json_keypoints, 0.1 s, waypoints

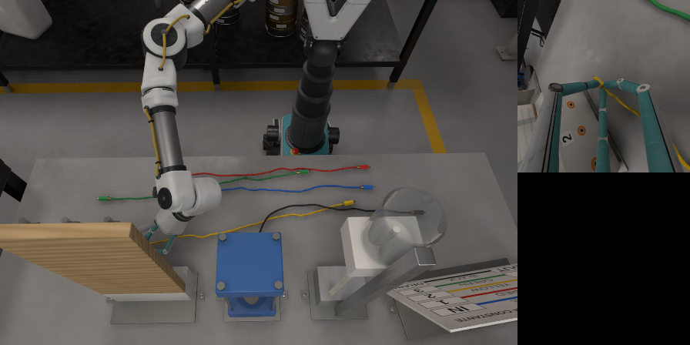R 701 -527 816, 21 -64 -74, -22 71 -67, 9, tips 0 -17 200, 8 1 198, -8 1 198. Base. Camera 980 -195 1738, -50 -2 -87, -4 100 0
{"arm": {"points": [676.0, -450.3, 905.1, 704.0, -537.2, 825.8, 697.5, -516.7, 806.3], "thumb": [0.0, -16.7, 199.6], "index": [8.0, 1.3, 198.2], "middle": [-7.8, 1.4, 198.2]}, "base": [0.0, 0.0, 0.000]}

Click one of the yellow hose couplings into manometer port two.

{"arm": {"points": [659.7, -450.1, 931.0, 702.2, -529.4, 850.5, 693.2, -512.3, 833.2], "thumb": [0.0, -16.6, 199.5], "index": [-5.2, 0.1, 193.7], "middle": [6.1, -0.4, 193.6]}, "base": [-0.2, -0.7, 0.000]}
